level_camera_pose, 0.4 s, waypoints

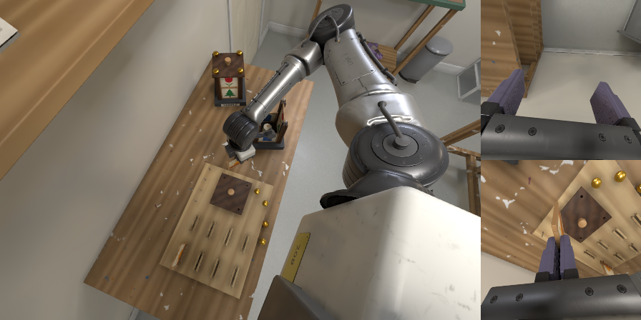R 1 614 261, 0 100 0, 49 0 -87, 4. L -346 574 -460, 0 100 0, -46 0 -89, 94. Base. Head -62 68. Camera 861, 0 93 37, 100 0 0
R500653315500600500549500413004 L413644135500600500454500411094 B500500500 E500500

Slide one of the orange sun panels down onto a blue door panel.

R521642344500600500516500401000 L413643135500600500454500411094
